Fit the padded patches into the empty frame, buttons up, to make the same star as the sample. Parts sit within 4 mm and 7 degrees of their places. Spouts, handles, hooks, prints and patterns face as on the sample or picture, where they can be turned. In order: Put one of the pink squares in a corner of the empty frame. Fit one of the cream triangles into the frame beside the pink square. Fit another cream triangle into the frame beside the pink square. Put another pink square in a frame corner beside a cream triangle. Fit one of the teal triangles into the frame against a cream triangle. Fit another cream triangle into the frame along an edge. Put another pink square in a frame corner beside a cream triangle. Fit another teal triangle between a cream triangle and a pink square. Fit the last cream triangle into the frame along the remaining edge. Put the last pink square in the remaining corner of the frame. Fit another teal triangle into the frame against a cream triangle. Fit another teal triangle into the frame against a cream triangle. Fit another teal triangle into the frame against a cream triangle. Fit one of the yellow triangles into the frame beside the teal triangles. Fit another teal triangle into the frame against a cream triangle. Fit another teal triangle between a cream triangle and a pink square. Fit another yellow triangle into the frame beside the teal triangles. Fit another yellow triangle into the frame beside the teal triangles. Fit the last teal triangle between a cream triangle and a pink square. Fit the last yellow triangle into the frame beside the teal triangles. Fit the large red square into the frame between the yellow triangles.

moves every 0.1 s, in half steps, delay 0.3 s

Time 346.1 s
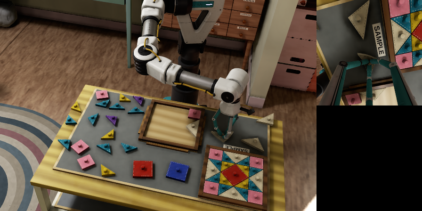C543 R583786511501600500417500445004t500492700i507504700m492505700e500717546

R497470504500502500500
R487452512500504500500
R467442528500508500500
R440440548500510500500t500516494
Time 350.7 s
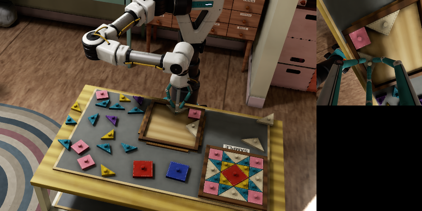C543 R535784549501600500408501461024t500482700i516509700m484509700e449717568

R376468537
R362480540500496502500
R356488543500496502500
R357494545500496502500
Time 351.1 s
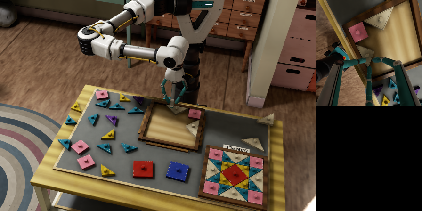C543 R528778550501600500408501460023t500482700i516509700m485509700e442714574

R354496543500496502500
R354498543500496502500
R354498543500496502500
R356498543500496502500
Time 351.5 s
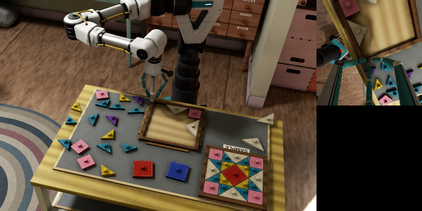C543 R505776557501600500409501458023t500482700i516509700m485509700e426710596

R356498543500496500500e475464665
R356502543500496500500e487468659
R358510541500496500500e497470646
R370528539500496502500e502476625
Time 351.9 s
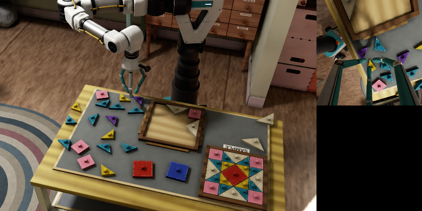C543 R482776563501600500410500456023t500482700i516509700m485509700e416705622

R390542535500494502500e506482594
R426546522
R461542513
R487532506
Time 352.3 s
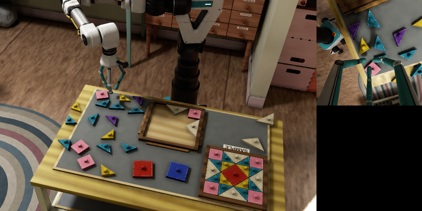C543 R459778569501600500411501454023t500482700i516509700m485509700e414700646

R498522502
hold
R502504502
hold
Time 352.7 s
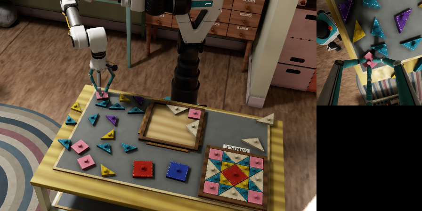C543 R450785572500600500412500452023t500482700i516509700m485509700e415698653

hold
Rt500504500i497498500m502499500
Rt500506500i495497500m504498500
hold
Rt500506500i495497500m504497500
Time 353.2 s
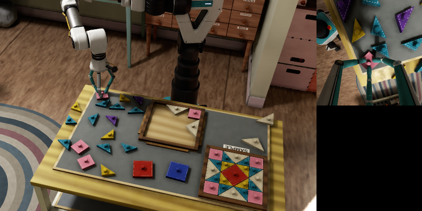C543 R450786572500600500412500452022t500482700i515509700m485509699e415698653

Rt500506500i496497500m504497500
R500502502t500501500i495497500m500499500
Rt500505497i494496497m506496497
Rt500513495i484491493m516491493
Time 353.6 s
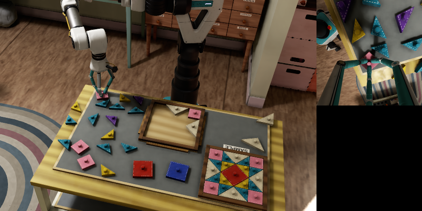C543 R450786572500600500412500452013t500487700i511506700m488507700e415698653

Rt500521491i476487488m525486488
Rt500522491i475486488m525486488
R500498502
R500488502t500520492
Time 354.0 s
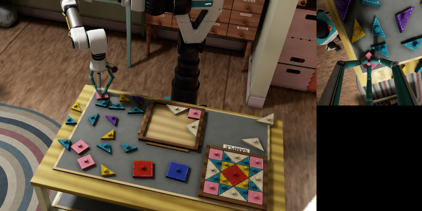C543 R450786572500600500412500452009t500489699i508505699m490506699e415698653

R504474501
R520454495500508500500
R543438488498514500500
R577438476500520500500
R610446463500522500500
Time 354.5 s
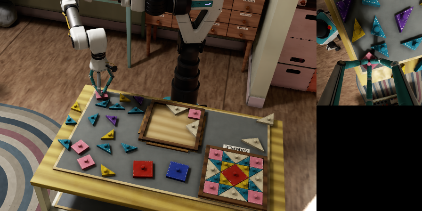C543 R450784572500600500412500453008t500490698i508505699m490507699e415698653

R633462456500524500500
R647478452500524500500
R649488452500524500500
R651494452500524500500
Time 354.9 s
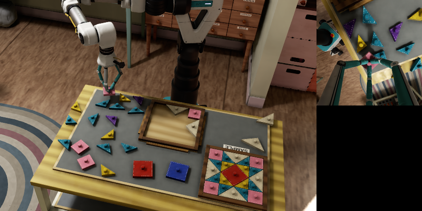C543 R461776567500600500407500462008t500490698i508505699m490507699e414699645

R651498452500524500500
R651500452500524498500e556528339
R649506454500526498500e566526346
R642512457498526498500m524484488
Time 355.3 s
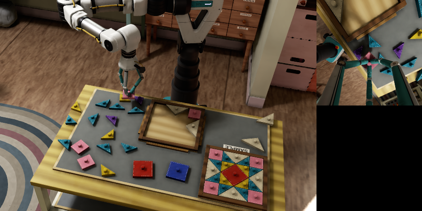C543 R484774560500600500403500474008t500490698i508505699m490507699e417705620

R616520465498524500500
R585524475498522500500
R551524487500518500500
R526520495
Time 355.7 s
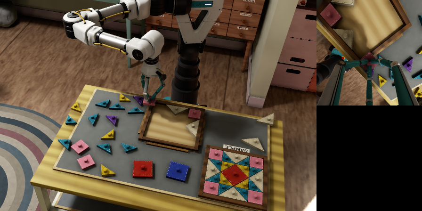C543 R507775552500600500401500488008t500490698i508505699m490506699e427710594

hold
R502506502
hold
hold
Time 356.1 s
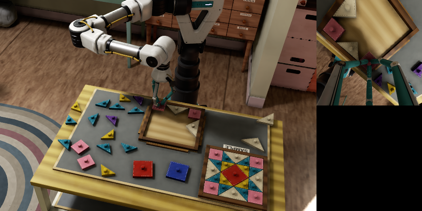C543 R516779549500600500400500497008t500490698i508505699m490506699e434713583

hold
R500508502498498498500
R500516502496496499500
R501522504496496499500
R501520506
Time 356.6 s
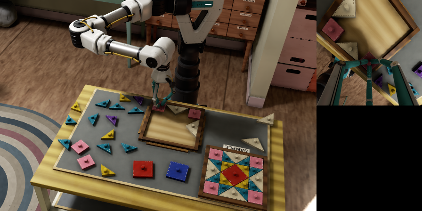C543 R516780549500600500400500497008t500490698i508505699m490506699e434713583

R502514512
R502508516
R500504516
R502502512
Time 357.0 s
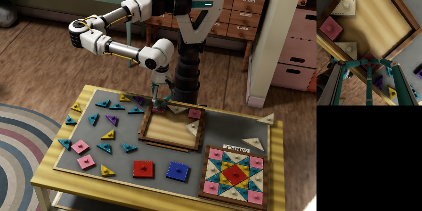C543 R516783549501600498400501495008t500490698i508505699m490506699e433714584

hold
hold
hold
Rt500519493i475487488
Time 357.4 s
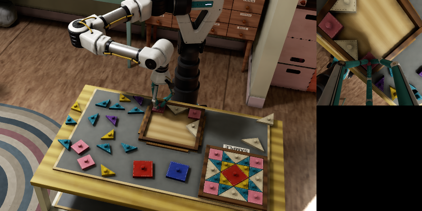C543 R515784551501600498400501495008t500490699i508505699m490506699e433715585

Rt500514495i481490491m519488492
Rt500505499i493496498m507496498
Rt500499500i501500500m499500500
Ri501501500m499501500
Rt500499500i501501500m498501500
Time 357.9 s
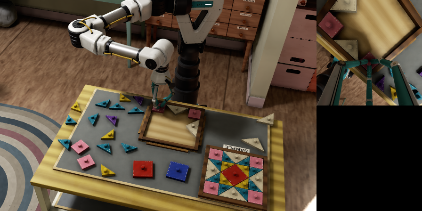C543 R516784551501600498400501495009t500489699i508505699m490506699e433715585

Rt500498500i501501500m498501500
Rt500497500i502502500m497502500
Rt500498499i503502499m497502500
Rm498501500
Ri501500500
hold
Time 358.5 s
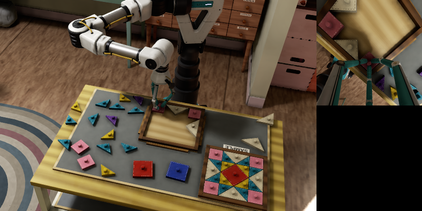C543 R516785551501600498400501495016t500486699i511507699m487508699e433715585

R500486502
R496472501i499500500
R471454496500504500500i501501500
R443448493500510500500t500499501
R404458488502514502500t500498501i502501501m500500501
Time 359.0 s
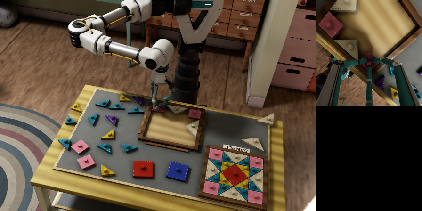C543 R515784551501600498400501495019t500485698i513508699m485509699e433715585

R381478485502514502500
R379510486502514502500
R393536486502514502500
R429548493502514502500
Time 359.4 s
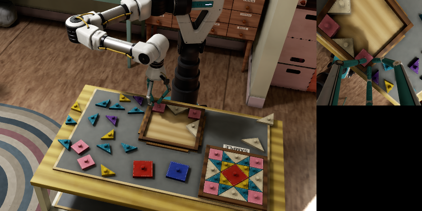C543 R508778550501600498400501499021t500484699i514508699m485509699e429712591

R463548497
R488534500500506502500
R500522500
R502510502498502500500
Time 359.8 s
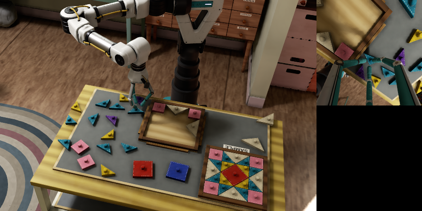C543 R491781548500600500400500507022t500483699i515509700m485509700e422710604

hold
Ri501500500
hold
hold
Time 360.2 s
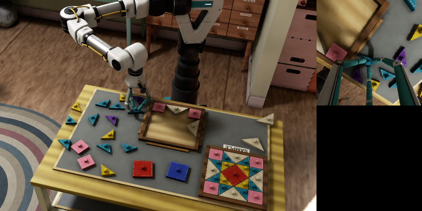C543 R489786547500600500400500510021t500483699i514509699m485509700e422711605

Rt500504500i497498500m505497500
hold
Rt500504500m501499499
Rt500499500i497498500m500499499
Ri497498500
Ri497498500
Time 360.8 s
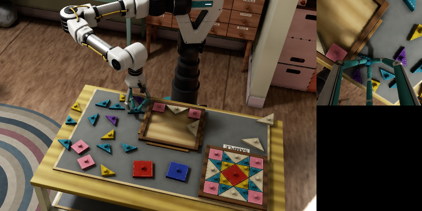C543 R489786548500600499400500510018t500485699i512507699m486509701e421711605

Ri497498500
Ri497498500
Ri497498500
Rt500504499i496498499m507496498
Rt500510497i490494496m513492495
Rt500514495i485491493m518489492
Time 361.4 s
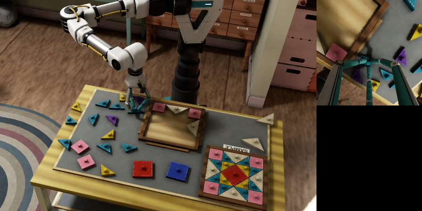C543 R489786547500600499401500510015t500484699i508504699m486509700e421711605

R502496502i485491493
R502486502
R508470501500496500500m518488492
R520450497500488500500
R545440490500482500500e513490464
R578440480500476500500
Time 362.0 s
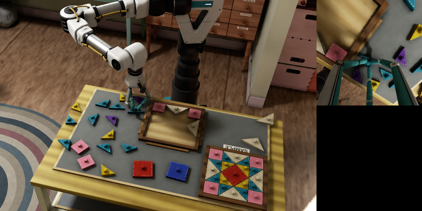C543 R489785547500600500400500510012t500486698i506504698m486509700e421711605

R607452474500476500500
R627466467500474502500
R637480466500474500500
R639488466500474500500
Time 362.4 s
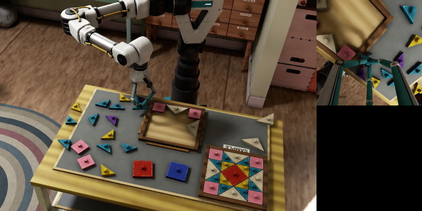C543 R496777545500600499400500500012t500486698i506504698m486509700e424710600

R639496466500474500500m517486492
R639498466498476500500
R637504466498476500500e603508408
R633512466498476498500i488490494m518487492e600508420
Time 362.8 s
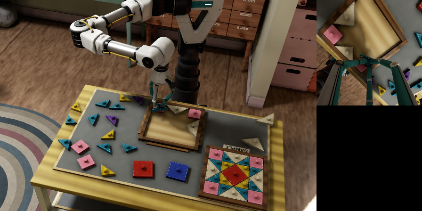C543 R517774540500600500401500486012t500486698i506504698m486509700e436712581

R613518473500474498500
R586524481500474498500
R553524489500478500500
R528520496498486500500
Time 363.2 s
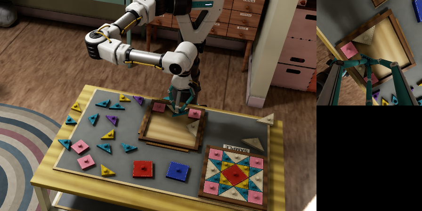C543 R538775534500600500404500473012t500486698i505504698m486508700e453713564

R510514501498492500500
hold
hold
Ri489489495m519488492
